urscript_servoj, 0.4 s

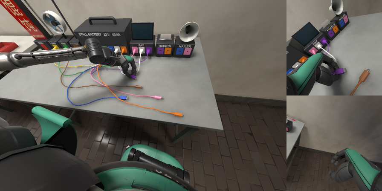R joints 150 84 -84 113 -90 109 -139, 394 -386 359, 1 1 -100, 96 -27 0, 24, tips 15 27 124, 24 66 125, 6 66 125, -10 40 66, -21 39 59. L joints 124 83 -124 128 61 -45 48, 483 249 16, 0 -11 -99, -98 18 -2, 9, tips 13 -32 124, 25 -57 126, 8 -56 125, -10 -40 58, -21 -40 53. Torso joints 176. Base. Head 21 46. Camera 163 29 385, 48 25 -84, 35 -93 -8
servoj([2.6122, 1.4665, -1.4722, 1.9771, -1.5728, 1.9057, -2.4273]) # right
rq_move(192) # right
set_thumb([0.015, 0.027, 0.124]) # right
set_index([0.024, 0.066, 0.125]) # right
set_middle([0.006, 0.066, 0.125]) # right
set_ring([-0.010, 0.040, 0.066]) # right
set_little([-0.021, 0.039, 0.059]) # right
servoj([2.1661, 1.4462, -2.1687, 2.2285, 1.0679, -0.7888, 0.8378]) # left
rq_move(231) # left
set_thumb([0.013, -0.032, 0.124]) # left
set_index([0.025, -0.057, 0.126]) # left
set_middle([0.008, -0.056, 0.125]) # left
set_ring([-0.010, -0.040, 0.058]) # left
set_little([-0.021, -0.040, 0.053]) # left
set_torso([0.176])
set_base([0.000, 0.000, 0.0000])
set_head([0.3706, 0.8007])

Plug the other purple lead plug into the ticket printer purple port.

servoj([2.6115, 1.4655, -1.4729, 1.9761, -1.5733, 1.9048, -2.4273]) # right
set_middle([0.006, 0.067, 0.125]) # right
servoj([2.1738, 1.4178, -2.0753, 2.3289, 0.8726, -1.1847, 1.4389]) # left
rq_move(253) # left
set_thumb([0.018, -0.060, 0.114]) # left
set_index([0.021, -0.042, 0.120]) # left
set_middle([0.005, -0.042, 0.118]) # left
set_ring([-0.011, -0.042, 0.056]) # left
set_little([-0.021, -0.041, 0.051]) # left
set_base([0.000, 0.000, 0.0002])
set_head([0.3694, 0.8008])
